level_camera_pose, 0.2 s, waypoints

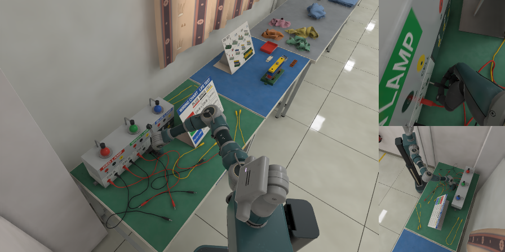R -186 1216 819, -64 76 -13, 56 57 60, 1, tips 18 35 107, 18 56 109, 6 45 62, -10 43 56, -22 42 51. Base. Camera 1249, 4 76 65, 100 -5 0
R453804455436576487556557560001t500500500i500500500m500500500r500500500l500500500 B500500500

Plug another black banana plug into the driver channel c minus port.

R453804455436576487556557560000t501505498i501495497r500499500l501499500
